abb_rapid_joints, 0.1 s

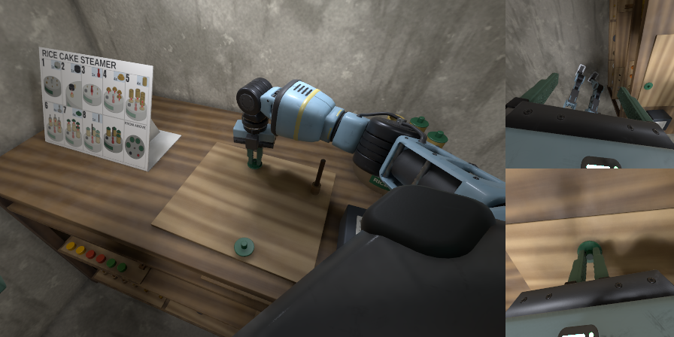R joints 86 41 -59 67 66 -92 70, 600 -370 34, 0 0 -100, -77 -64 0, 14. L joints 141 44 -93 123 114 -92 96, 376 163 291, 0 0 -100, 28 -96 0, 110. Torso joints 425. Base. Head -36 45. Camera 170 -48 536, 57 -42 -71, -59 -81 0
T_ROB_R: MoveAbsJ [86.3,40.7,-58.9,66.9,66.1,-92.0,70.3], vmax, fine, tool0;
T_ROB_R: g_MoveTo 13.6;
T_ROB_L: MoveAbsJ [141.1,43.6,-92.9,122.9,114.5,-92.4,95.6], vmax, fine, tool0;
T_ROB_L: g_MoveTo 110.0;
Set_torso [425.0];
Set_base [0.0,0.0,0.0];
Set_head [-36.1,45.1];

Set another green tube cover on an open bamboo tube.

T_ROB_R: MoveAbsJ [86.4,40.7,-58.9,67.0,66.1,-92.1,70.3], vmax, fine, tool0;
T_ROB_R: g_MoveTo 9.6;
Set_head [-36.0,45.0];
